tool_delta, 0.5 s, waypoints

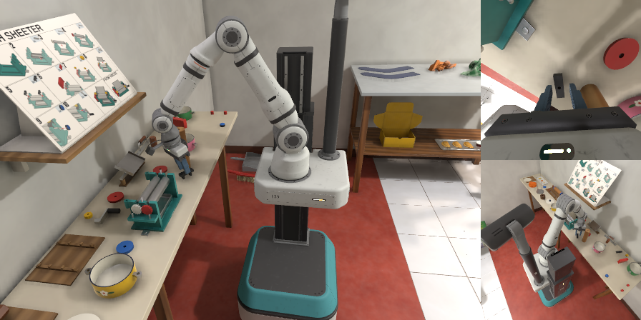R -261 671 1090, 17 98 14, -66 1 75, 34. Base. Camera 713, -3 51 86, 100 6 0

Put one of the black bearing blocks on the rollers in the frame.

R500500513500500500500
